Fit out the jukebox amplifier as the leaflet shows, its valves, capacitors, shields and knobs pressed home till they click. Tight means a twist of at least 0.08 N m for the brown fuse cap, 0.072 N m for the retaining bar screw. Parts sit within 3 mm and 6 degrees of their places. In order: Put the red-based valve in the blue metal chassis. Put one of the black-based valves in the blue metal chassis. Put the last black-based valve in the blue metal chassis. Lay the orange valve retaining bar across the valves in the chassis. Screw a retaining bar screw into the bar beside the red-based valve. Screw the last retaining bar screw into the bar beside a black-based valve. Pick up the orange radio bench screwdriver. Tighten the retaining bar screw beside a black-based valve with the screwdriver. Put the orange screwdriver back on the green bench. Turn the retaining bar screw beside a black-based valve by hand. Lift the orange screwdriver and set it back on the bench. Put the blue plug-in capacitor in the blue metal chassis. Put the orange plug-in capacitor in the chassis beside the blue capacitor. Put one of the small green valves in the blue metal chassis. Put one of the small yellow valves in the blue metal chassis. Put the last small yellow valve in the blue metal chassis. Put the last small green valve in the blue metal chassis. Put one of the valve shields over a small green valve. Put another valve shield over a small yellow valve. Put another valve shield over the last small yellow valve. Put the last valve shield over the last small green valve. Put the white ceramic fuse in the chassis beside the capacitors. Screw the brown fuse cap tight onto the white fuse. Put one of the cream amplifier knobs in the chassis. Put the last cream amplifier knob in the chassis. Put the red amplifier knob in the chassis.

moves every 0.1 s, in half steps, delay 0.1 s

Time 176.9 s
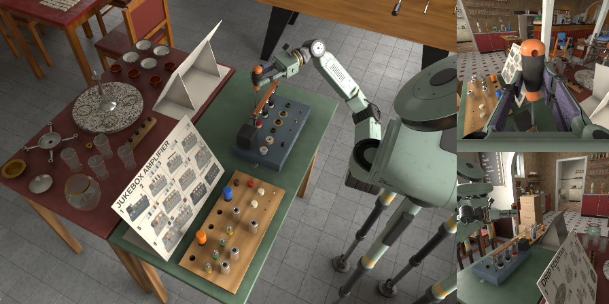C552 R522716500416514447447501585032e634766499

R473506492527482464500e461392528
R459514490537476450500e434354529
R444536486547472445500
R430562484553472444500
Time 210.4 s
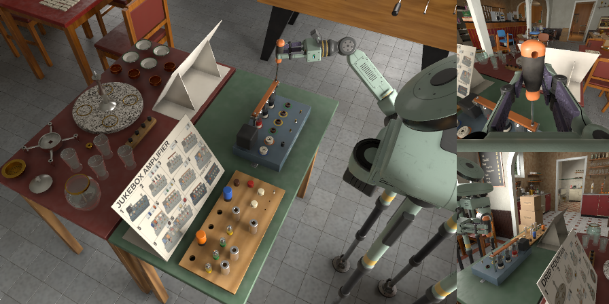C552 R548723545401513505505500600032e661762486

R498486501499494496500
R500472500
R502462499
R501472498
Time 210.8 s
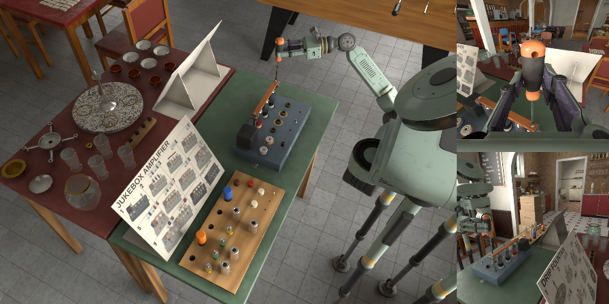C552 R548719545401515502502500600032e660757488

R496482499500498500500
R488490490500492492500
R476498476502484480500
R451502455504472464500e455416533
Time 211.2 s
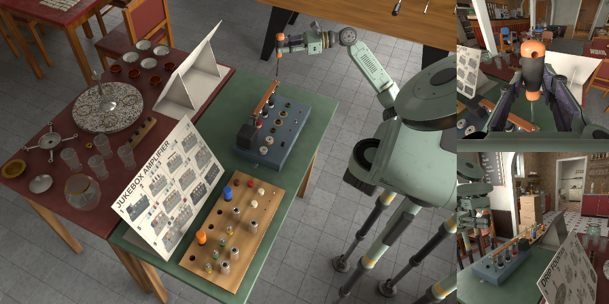C552 R546715544402520498498500600032e657751491

R429506434508460448500e426384541
R416508422513454439500e395372541
R410512416520452437500e370376532
R408534414528452439500e363396519
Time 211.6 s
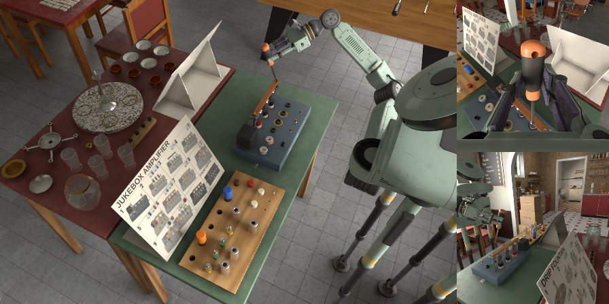C552 R530717529422557473467500594032e635725499

R408560415531452442500e360420508
R410582416536452446500e363442500
R411594418541452449500e365458491
R410600420546452455500e366468481
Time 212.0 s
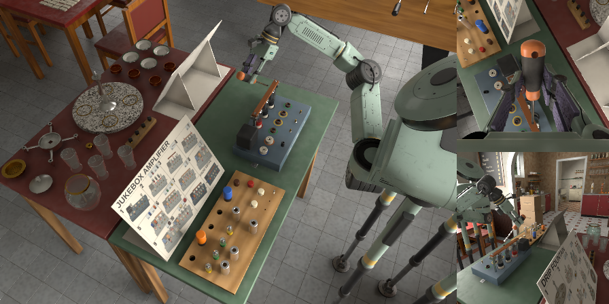C552 R510732511467590471434500575032e604712499

R415598426549454460500e371476472
R429600436549456468500e392488471
R445598453542464477500e417502476
R468600474529478487500e450518492
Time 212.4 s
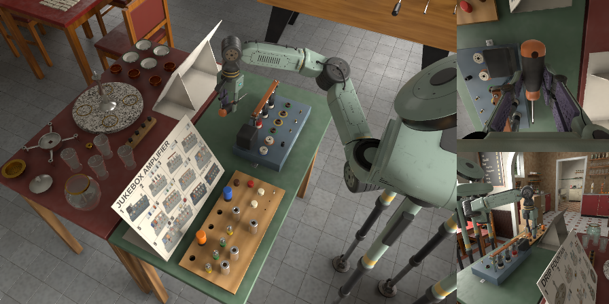C552 R493753496500600499413501549032e580709494

R485602487514490496500e481532507
R497600497e497544518
R500598500e503542518
R500590500
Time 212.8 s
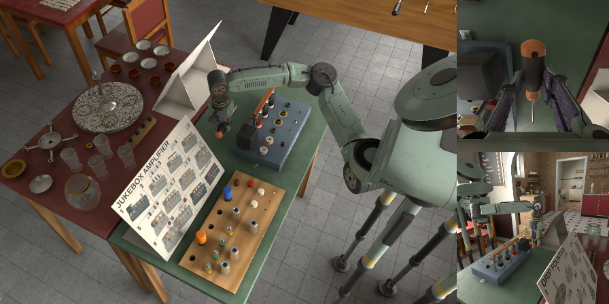C552 R490776493504599509409500542032e577717496

R500582500500500500500
R500558500
R501536498
R500514500
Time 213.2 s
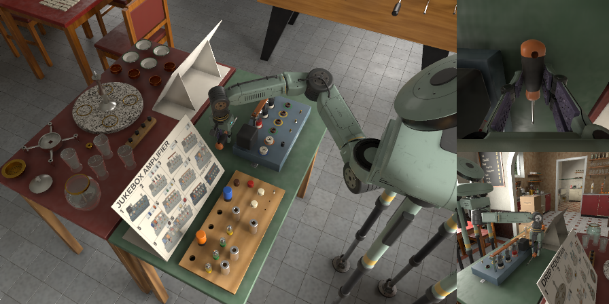C552 R490791493505600509409500542032e577724498

hold
hold
hold
R500502500
R500506500
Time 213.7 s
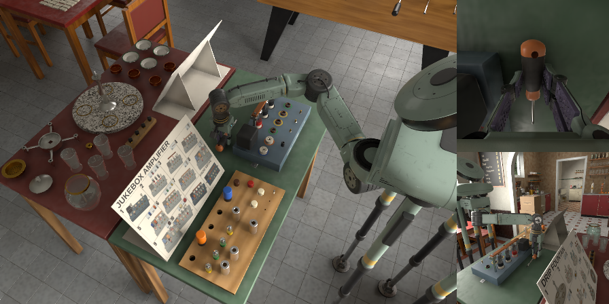C552 R490792493504600509409500542032e577724498

R500510500
R500510500
R500510500
R502510501
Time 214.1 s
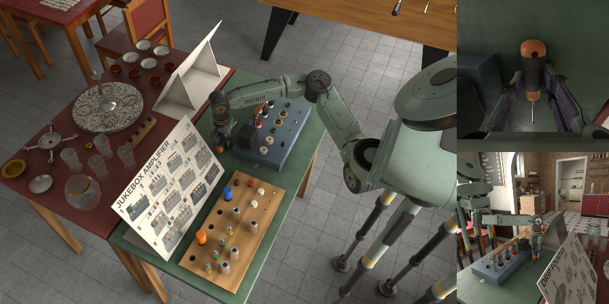C552 R490794493504600509409500542032e576725498

R500498500
hold
hold
hold
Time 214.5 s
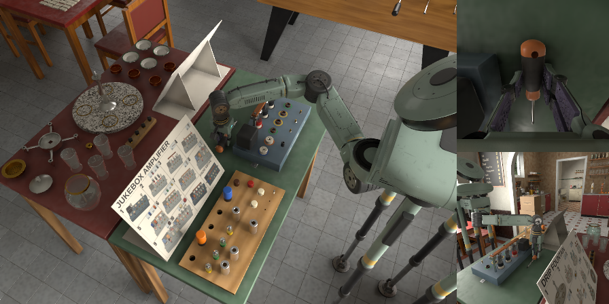C552 R490794493504600509409500542032e577726498

hold
hold
R500498500500500500514
hold
hold
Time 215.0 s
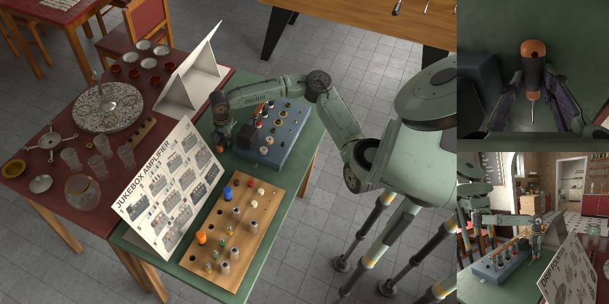C552 R490794493504600509409500542036e577725498

hold
hold
hold
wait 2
R502480501
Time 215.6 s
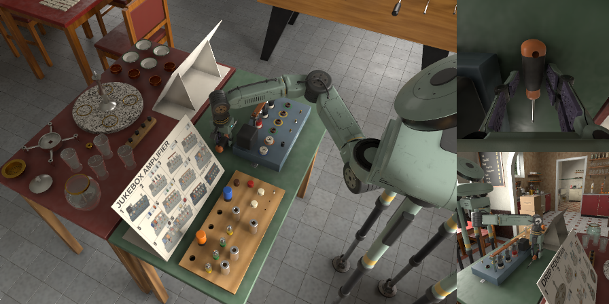C552 R490794493504600509409500542046e577725498

R501456498500496500500
R500426494500484500500
R501406484498468499500e507456490
R501396467498440499500e508454488
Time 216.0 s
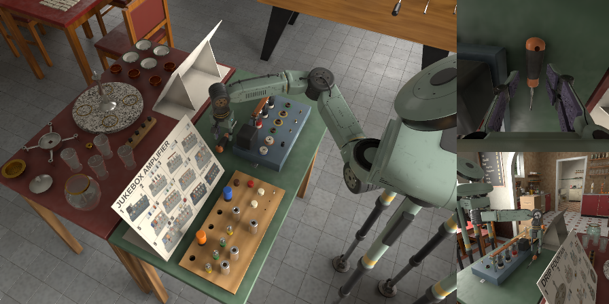C552 R490779492503600509405500530046e578719497

R503396447498412501500e509462490
R504412426496398499500e505474491
R505436410497394497500e494488492
R505468404497394497500e487504496
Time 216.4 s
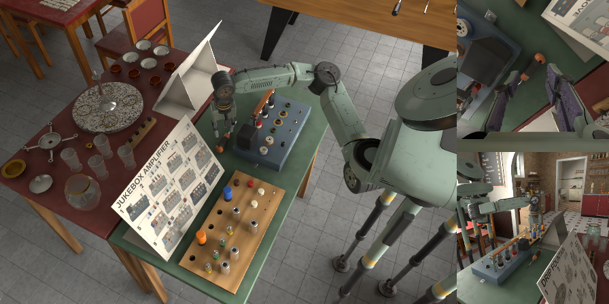C552 R491760477497600507408500461046e579713495

R506492400497392497500e479518500
R506510400497394497500e471528500
R506520400497394497500e464530496
R506532400497394495500e457534492
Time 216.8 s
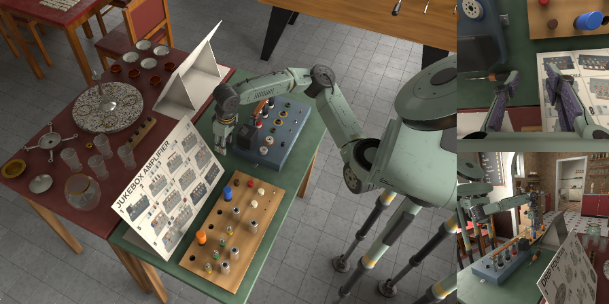C552 R492760455495600502465500406046e573718495

R506540400499394496500e451540490
R507542402499394496500e446540485
R507540409501394496500e447536481
R505534423501394496500e452534480
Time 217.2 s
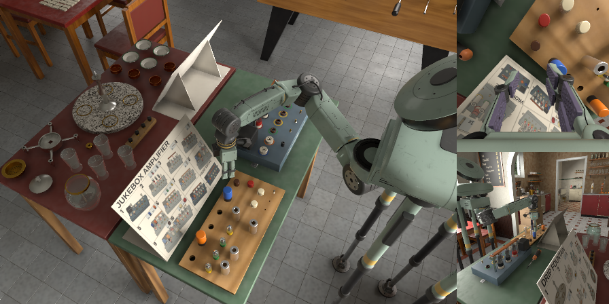C552 R493769434498600500543501410046e562726491

R502524440501400498500e458528480
R503516459501422498500e477510487
R503510476501446498500e491482489
R501504488500472500500e500478494
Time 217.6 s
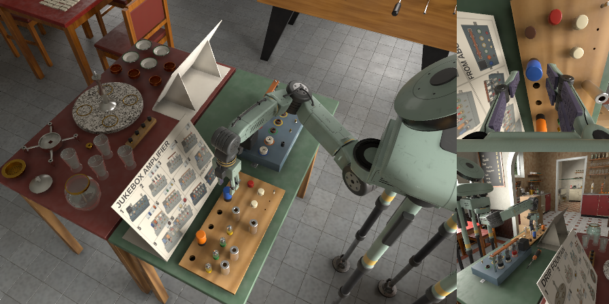C552 R494773424500600500587500450046e556727488

R499500496e502488499
hold
R499500502500500500500
hold
R500502500
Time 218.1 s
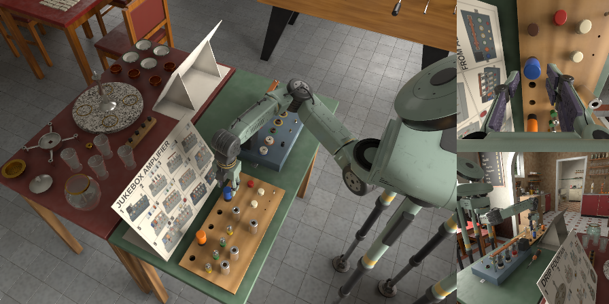C552 R494773424500600500589500454046e556726488

R500516500
R500530500
R499538502
R499540502
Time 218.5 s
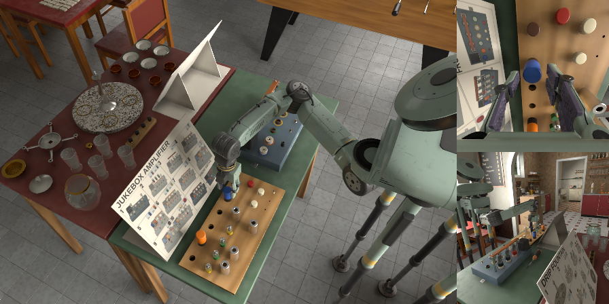C552 R494779424500600500589500454046e556729488

R499532502
R499518502500500500473
R500510500
R500506500
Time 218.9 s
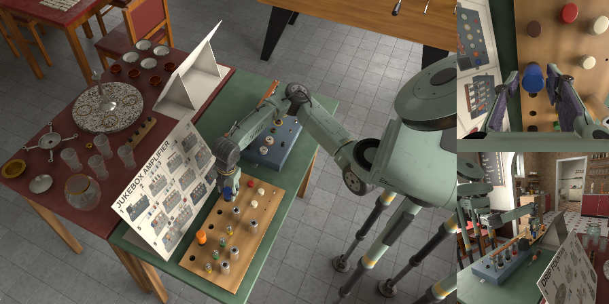C552 R494784424500600500589500454041e556732489

hold
hold
hold
hold
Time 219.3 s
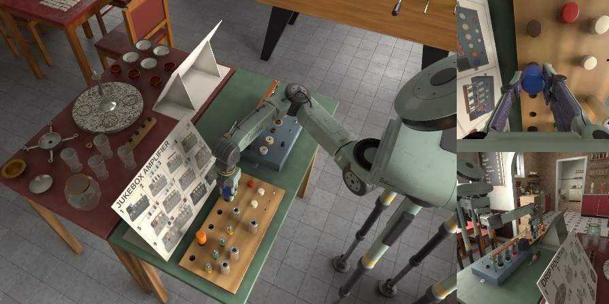C552 R494784424500600500589500454031e556732489

hold
R500480500
R501456502e503474497
R508428509e513460499
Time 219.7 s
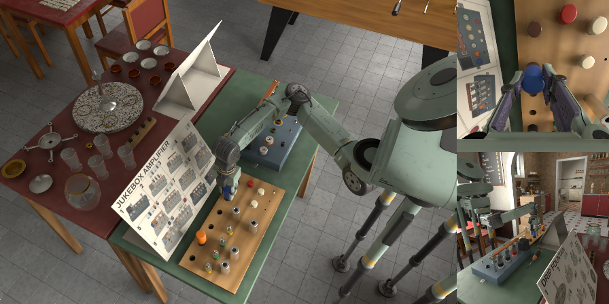C552 R494780424500600500589500454031e556729489

R515406521e524454505
R534412547e546464519
R554434574e582458534
R571462595e612466544
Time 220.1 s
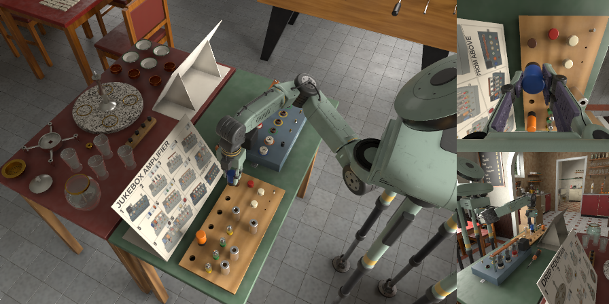C552 R501762434499600500589501454031e567720493

R578486605e622492547
R581498610e626504540
R581504610e634496528
R575514600e620504517
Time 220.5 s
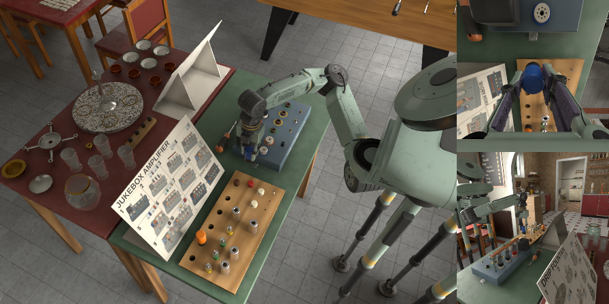C552 R518760457499600500589501454031e595719501

R567524588e598524513
R548526566e570528510
R530520542e546506501
R513510518e524490496
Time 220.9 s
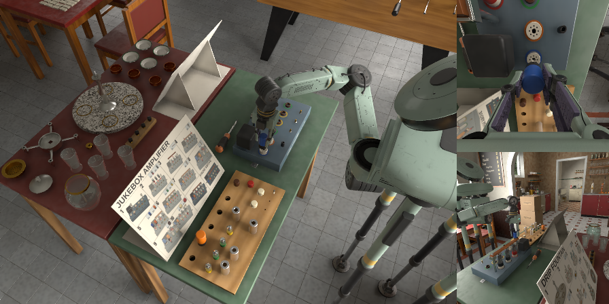C552 R529765472500600500589500454031e612723503

Re507494498
hold
hold
hold
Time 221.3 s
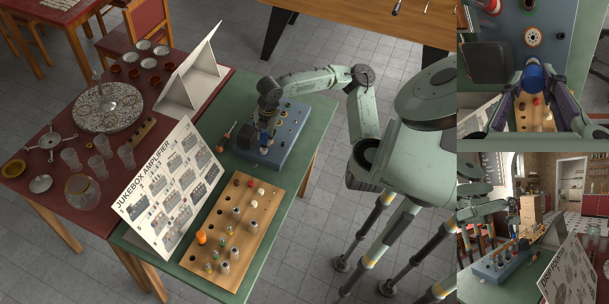C552 R530765472500600500589500454031e613722503

hold
R500504500
R498510499
R498512499
R500512500
R500510500
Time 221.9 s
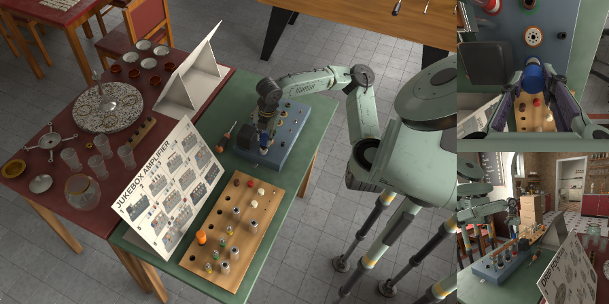C552 R529767472500600500589500454031e613723503

R500510500
R500510500
R500512500
R500512500
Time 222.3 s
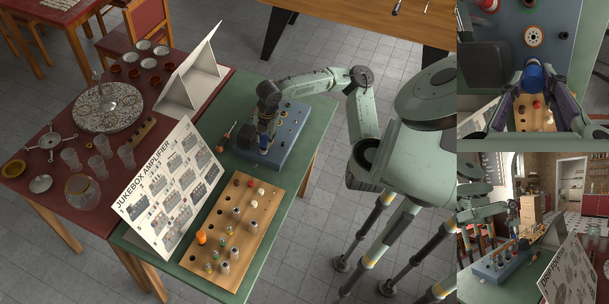C552 R529769472500600500589500454031e613724503

R500514500
R500518500e502502501
R500516500e502502501
R500520500e504506501
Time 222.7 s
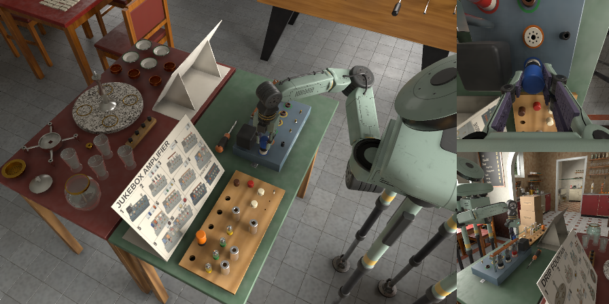C552 R530771472500600500589500454031e613724503

R500524500
R500526500
R500524500
R500500500
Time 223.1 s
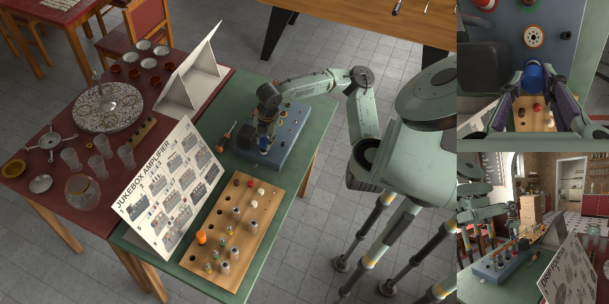C552 R530772472500600500589501454031e613725503

hold
R500500500
hold
hold
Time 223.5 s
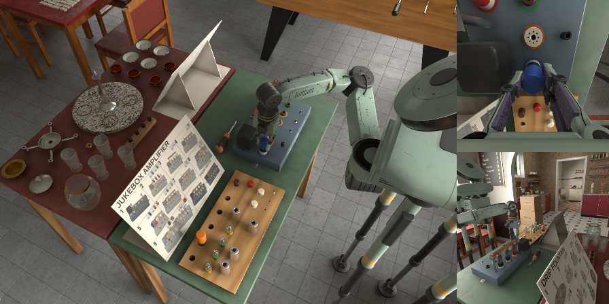C552 R529772472500600500589500454031e613725503

hold
R500498500500500500512
hold
R500498500
hold
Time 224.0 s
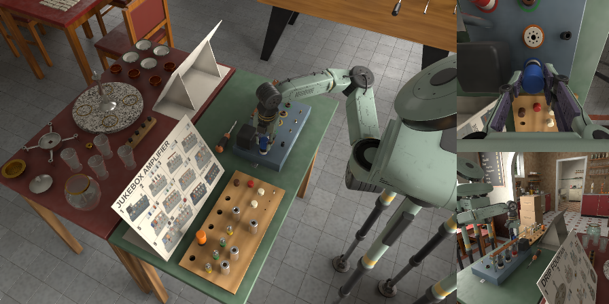C552 R529772472500600500589500454042e613725503

hold
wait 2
R500490500
R500478500
R500462500
